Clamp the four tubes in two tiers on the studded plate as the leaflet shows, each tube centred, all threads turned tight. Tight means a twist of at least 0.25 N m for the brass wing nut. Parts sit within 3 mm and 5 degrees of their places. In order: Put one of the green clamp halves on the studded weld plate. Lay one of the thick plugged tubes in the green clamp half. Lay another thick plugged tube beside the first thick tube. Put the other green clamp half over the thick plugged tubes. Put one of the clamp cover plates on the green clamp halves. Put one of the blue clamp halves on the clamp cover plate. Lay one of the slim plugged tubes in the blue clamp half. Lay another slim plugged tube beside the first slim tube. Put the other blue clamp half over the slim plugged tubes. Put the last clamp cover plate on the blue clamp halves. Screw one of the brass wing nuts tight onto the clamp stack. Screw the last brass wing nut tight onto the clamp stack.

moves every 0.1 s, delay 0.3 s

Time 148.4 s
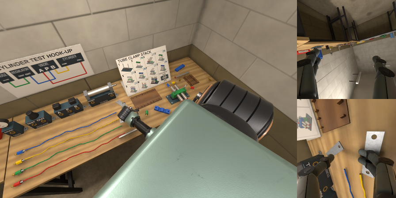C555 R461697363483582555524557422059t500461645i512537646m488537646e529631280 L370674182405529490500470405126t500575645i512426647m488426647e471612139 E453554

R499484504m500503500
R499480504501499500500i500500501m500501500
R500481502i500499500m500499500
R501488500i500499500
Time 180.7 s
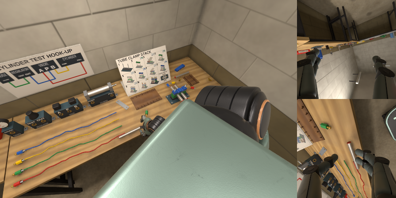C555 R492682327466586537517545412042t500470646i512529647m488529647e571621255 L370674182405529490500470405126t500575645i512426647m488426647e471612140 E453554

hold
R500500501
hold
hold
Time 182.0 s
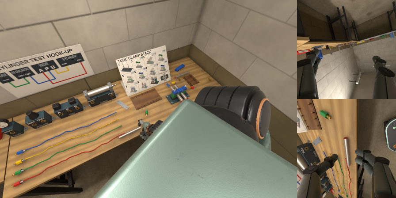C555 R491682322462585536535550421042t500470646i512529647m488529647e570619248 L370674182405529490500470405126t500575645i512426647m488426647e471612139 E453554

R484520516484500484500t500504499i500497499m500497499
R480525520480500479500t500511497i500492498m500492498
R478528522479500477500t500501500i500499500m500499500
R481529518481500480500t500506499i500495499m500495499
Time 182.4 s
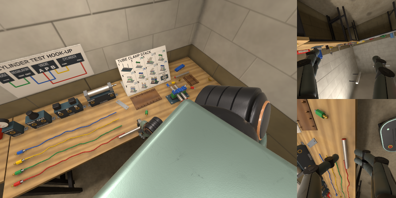C554 R488686324469591529539540417038t500472645i512527647m488527646e566623253 L369674182405529490500470405126t500575645i512426647m488426647e470612140 E453554

R488526511487500486500t500496502i500502501m500502501
R496521505
R501514500i500502501
R502506499500500500500
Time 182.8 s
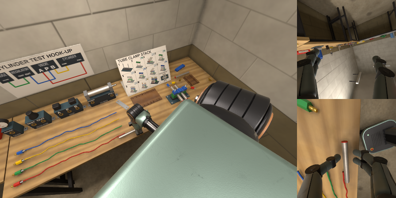C555 R482698331497600502545504411027t500478644i512523646m488523646e544632273 L370674181405529490500470405126t500575645i512426647m488426647e471612139 E453554

hold
hold
Rt500502500i500498500m500499500
Rt500505500i500495500m500496500
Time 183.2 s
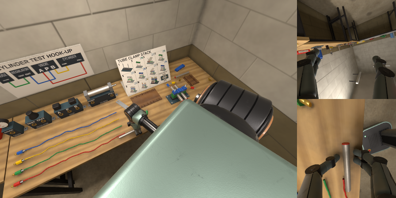C555 R481703332500600500545500411032t500475646i512524647m488524646e538632279 L370674182405529490500470405126t500575645i512426647m488426647e470612139 E453554

Rt500505500
Rt500505500i500495500m500496500
Rt500505500i500495500m500496500
Rt500505500i500495500m500496500
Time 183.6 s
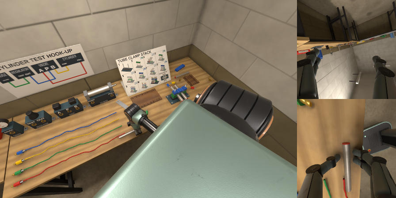C555 R481703332500600500545500411028t500477646i512522647m488522646e538632278 L370674182405529490500470405126t500575645i512426647m488426647e471612139 E453554

Rt500505500i500495500m500496500
Rt500506500i500495500m500496500
R501500499t500500499i500500499m500496501
Rt500503499i500497499m500499500
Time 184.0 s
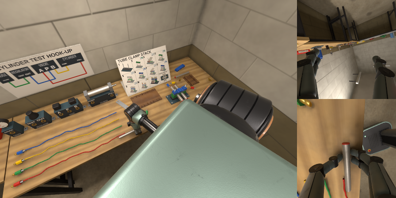C555 R481703332500600500545500411018t500483646i512517647m488518646e538632278 L370674182405529490500470405126t500575645i512426647m488426647e471612139 E453554

Rt500515493i500489495m500491496
Rt500526487i500481492m500484492
Rt500530484i500476490m500479490
R501492500
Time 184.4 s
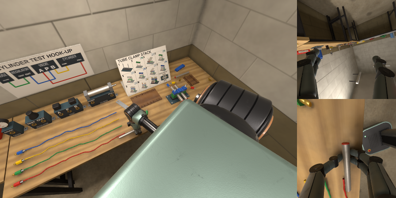C555 R481703332500600500545500411016t500483646i512516647m488516647e538632278 L370674182405529490500470405126t500575645i512426647m488426647e471612139 E453554

R501482501t500527485i500476489
R503471507504506502500m500479490
R507466514508514505500
R511467522512521508500
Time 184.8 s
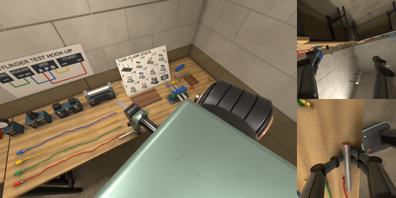C555 R481701331500600500545500411012t500486645i512515647m488516646e538632278 L370674182405529490500470405126t500575645i512426647m488426647e471612139 E453554

R513474527514526511500
R514479531515529514500
R514480531515529516500
R514480532515529519500
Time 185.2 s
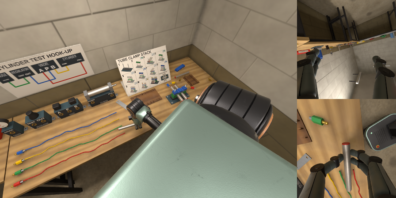C555 R484689338494599513525514404012t500486645i512515646m488516646e545632277 L370674182405529490500470405126t500575645i512426647m488426647e471612139 E453554

R514481531513528520500
R515482531512528521500
R515483530509528522500
R515485529506528523500
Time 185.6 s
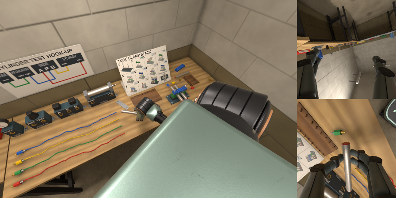C555 R489681352482591538480534408012t500486645i512515646m488516646e559629279 L370674182405529490500470405126t500575645i512426647m488426647e471612139 E453554

R516487529504528523500
R517490527502528523500
R518493525499528522500
R518494524497528522500
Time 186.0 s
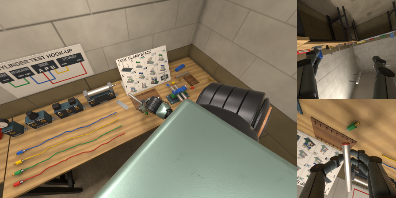C555 R494674365474578557437531429012t500486645i512515646m488516646e572624284 L370674182405529490500470405126t500575645i512426647m488426647e470612139 E453554

R519495524495528522500
R519497522494528521500
R519499522494528521500
R519499521494528521500
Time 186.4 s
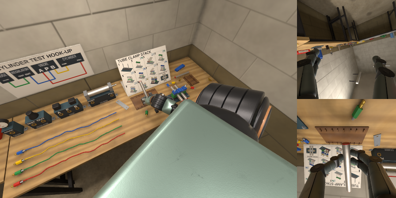C555 R502671375475571565409505459012t500486645i512515646m488515646e580618292 L370673182405529490500470405126t500575645i512426647m488426647e470612139 E453554

R519499520494528520500
R518498520494528520500
R518499521495528521500
R519499521496528521500
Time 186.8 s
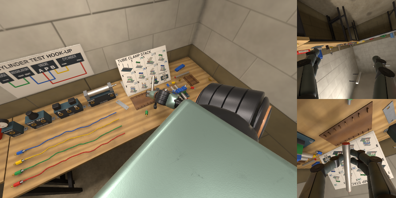C555 R510671384480571568403475498012t500486645i512515646m488515646e585613300 L370673182405529490500470405126t500575645i512426647m488426647e470612139 E453554

R520499521496528521500
R519498520496528521500
R518498520497527521500
R519499519496527521500
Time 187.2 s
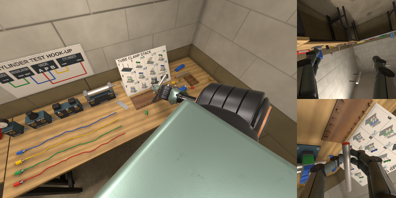C555 R517671393487571569421450536012t500486645i512515646m488515646e586609306 L370673182405529490500470405126t500575645i512426647m488426647e470612139 E453554

R520499518494528521500
R520498516492528521500
R519498514490528520500
R520498513488528519500
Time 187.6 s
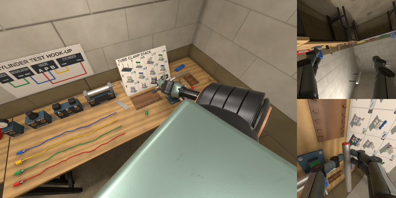C555 R525671401492572569458435563012t500486645i512515646m488515646e588604312 L370673182405529490500470405126t500575645i512426647m488426647e470612139 E453554

R520498511487528518500t500527486m500478490
R521497509485528517500
R520497507483528515500
R519497506481528513500
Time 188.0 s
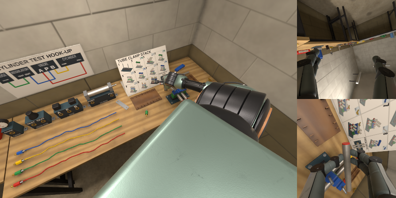C555 R533671407497580560505441580012t500486645i512515646m488515646e589598319 L370673181405529490500470405126t500575645i512426647m488426647e470612139 E453554

R519498504480528511500
R519498504479528509500
R519498503479529507500
R518499503480529505500
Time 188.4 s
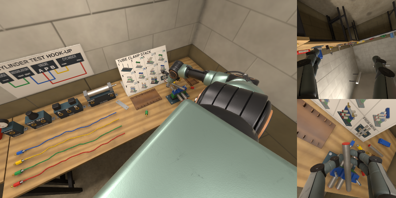C555 R542671410499592539548466581012t500486645i512515646m488515646e588591326 L369673181405529490500470405126t500575645i512426647m488426647e470612139 E453554

R518501503481528502500
R513508502485521501500
R508517501491514500500
R504517499496506499500
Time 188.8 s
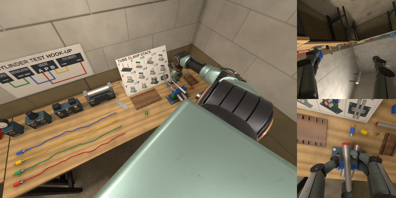C555 R550671411499599512580493560012t500486645i512515646m488515646e580593332 L369673181405529490500470405126t500575645i512426647m488426647e470612139 E453554

R501508498499502499500
hold
R501498498
hold
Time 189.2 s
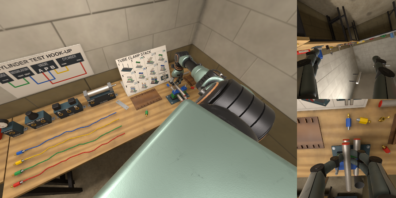C555 R553677411500600499589501546012t500486645i512515646m488515646e567597336 L370673181405529490500470405126t500575645i512426647m488426647e471612138 E453554

hold
R500498499
R500497498
hold
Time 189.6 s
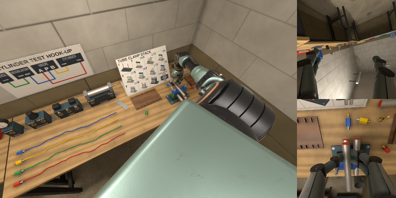C555 R553677411500600500589500546012t500486645i512515646m488515646e567597336 L369673181405529490500470405126t500575645i512426647m488426647e470612139 E453554

hold
hold
R500502499499501500500
R499506499
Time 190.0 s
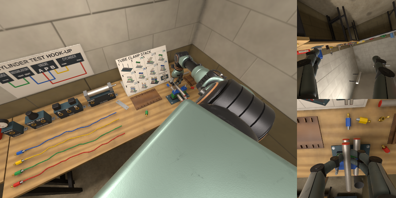C555 R553677411500600500589500546012t500486645i512515646m488515646e568597336 L370673181405529490500470405126t500575645i512426647m488426647e470612139 E453554

R499510498498501499500
R499510498t500526486m500477489
R499508498
R500505499
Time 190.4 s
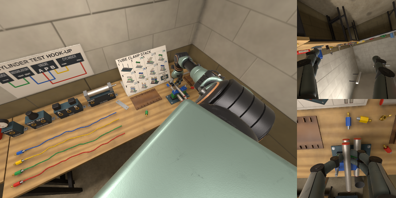C555 R553679411500600499589500545012t500486645i512515646m488515646e566598336 L370673181405529490500470405126t500575645i512426647m488426647e470612139 E453554

R501502499
hold
hold
Rt500520491i500482493m500483492
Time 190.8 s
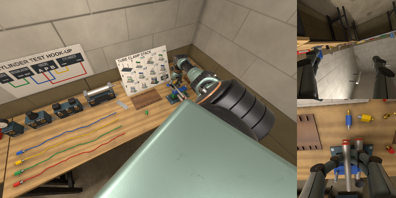C555 R553682411501600498589500545012t500486645i512515646m488515646e562599337 L370673181405529490500470405126t500575645i512426647m488426647e471612139 E453554

Rt500507497i500494498m500494498
Rt500499500i500501500m500501500
Rt500498500i500502500m500502500
Rt500497500i500503500m500503500
Rt500496500i500504500m500504500
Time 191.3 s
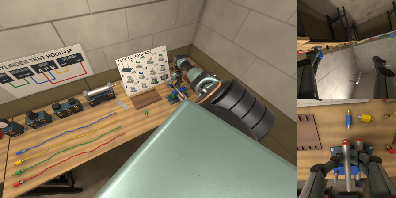C555 R553683411501600498589500545014t500485645i512515647m488516646e561599337 L370673181405529490500470405126t500575645i512426647m488426647e470612139 E453554

Rt500495500i500505500m500505500
Rm500503500
Ri500502500
hold
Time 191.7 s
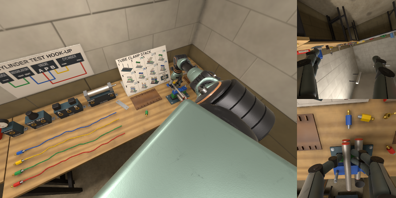C555 R553682411501600498589500545021t500481645i512519647m488520646e561599337 L370673181405529490500470405126t500575645i512426647m488426647e470612139 E453554

R500497499t500499500
R500485499
R499472500501500500500
R493466501506494501500
R483469500511487502500
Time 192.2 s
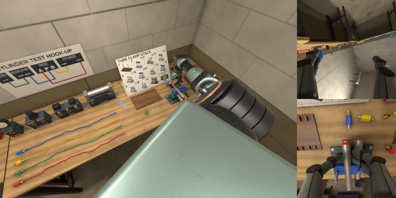C555 R552682411501600497589500545027t500477645i512522647m488522646e561599337 L370673181405529490500470405126t500575645i512426647m488426647e470612139 E453554

R473479498517481501500
R467488498521478500500
R464494498523476499500
R462495499524475497500
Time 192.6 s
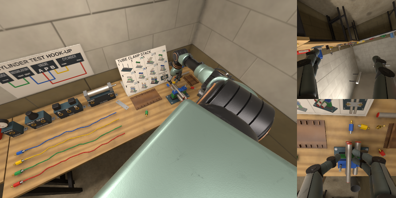C555 R548670412500600508584496554028t500477645i512522647m488522646e572596334 L369673181405529490500470405126t500575645i512426647m488426647e470612139 E453554

R462496500524476495500
R464496500524477494500
R466496500523479492500
R470496500521482492500
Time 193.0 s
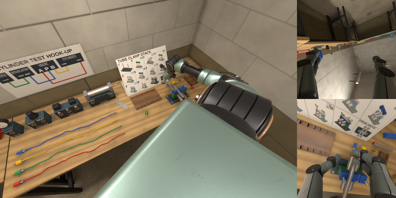C555 R533667413495592539561472574028t500477645i512522647m488522646e582595329 L370673182405529490500470405126t500575645i512426647m488426647e470612139 E453554

R475496500518487493500
R482497500514490494500
R490498500508495496500
hold
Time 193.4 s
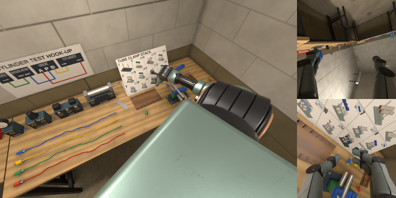C555 R520666414490577563535443575028t500477645i512522647m488522646e580604321 L370673182405529490500470405126t500575645i512426647m488426647e470612139 E453554

hold
hold
hold
hold
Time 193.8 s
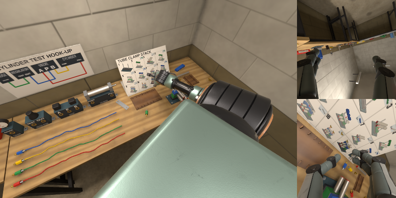C555 R516665414489571570527435571028t500477645i512522647m488522646e577609318 L370674182405529490500470405126t500575645i512426647m488426647e471612139 E453554

R501500499
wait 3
B501498499
B502492498
B505482495
B508471493
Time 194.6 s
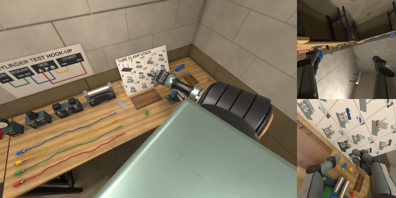C555 R516665414489571570528435571028t500477645i512522647m488522646e577609318 L370673182405529490500470405126t500575645i512426647m488426647e470612139 E453554

B511461490
R503503505 B513452488
B515445486
B517440485
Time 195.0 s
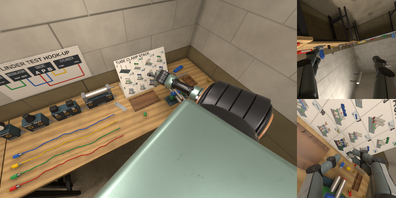C554 R517664415490571570528434570028t500477645i512522647m488522646e578609320 L370674182405529491500471404126t500575645i512426647m488426647e472612141 E453554

B518435483
B518433482
B518430481
B519430482
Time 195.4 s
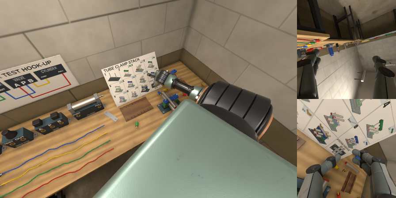C555 R516665415489571570528435571028t500477645i512522647m488522646e577609318 L370674182405529491500470405126t500575645i512426647m488426647e471612139 E453554

B519430482
B518434483
B517437483
B516443485
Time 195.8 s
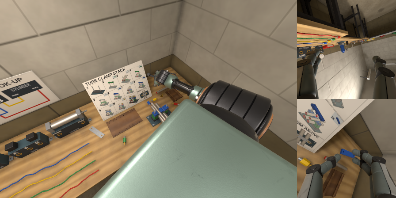C555 R516665415489571570528435571028t500477645i512522647m488522646e577609318 L370674182405529490500470405126t500575645i512426647m488426647e471612140 E453554

B514450487
B512456489
B509465491
B507475493
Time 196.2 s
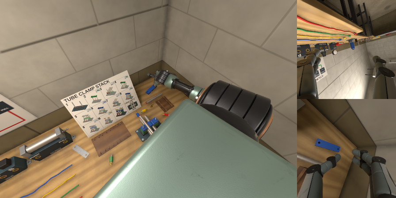C555 R516666414489571569528435571028t500477645i512522647m488522646e576609316 L369673181405529490501470405126t500575645i512426647m488426647e470612138 E453554

B504485496
hold
hold
hold
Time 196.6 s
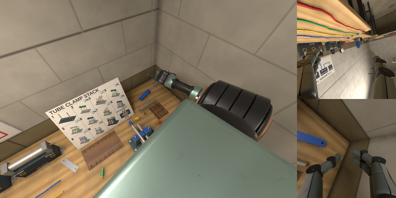C555 R516666414489571569528435571028t500477645i512522647m488522646e576609316 L369673181405529490501470405126t500575645i512426647m488426647e470612138 E453554

hold
hold
hold
hold
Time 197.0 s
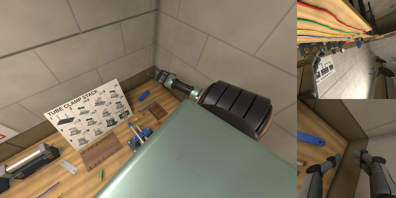C555 R516665414489571570528435571028t500477645i512522647m488522646e577609318 L369674181405529490500470405126t500575645i512426647m488426647e470612139 E453554

hold
hold
R494501492496497495500t500498500i500502500m500502500
R488504486490493491500m500503500
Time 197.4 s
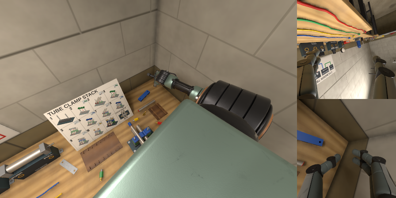C555 R516666414489571570528435571028t500477645i512522647m488522646e577609317 L369673181405529490500470405126t500575645i512426647m488426647e470612139 E453554

R482507480485489487500t500498500i500502500
R478510475481486484500
R475512472478484483500
R474512471477482483500
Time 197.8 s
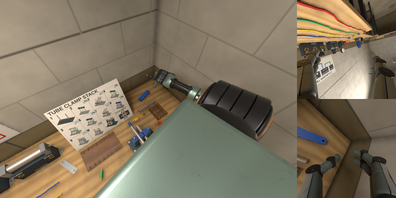C555 R514666412491576565521438575030t500476645i512523647m488523646e574610318 L370673182405529490500470405126t500575645i512426647m488426647e470612139 E453554

R474512471476481485500
R474512470475480487500
R474512471475480489500
R475512471475480490500
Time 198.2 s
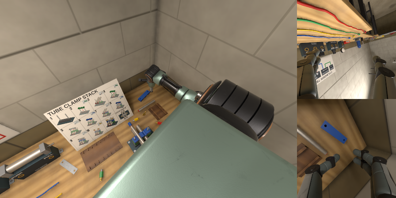C555 R505672401499592539491461592032t500475646i512524647m488525646e559616319 L370673181405529490500470405126t500575645i512426647m488426647e471612139 E453554

R477512473476481493500
R478511475478482495500
R483508480482485497500
R487505484486489498500
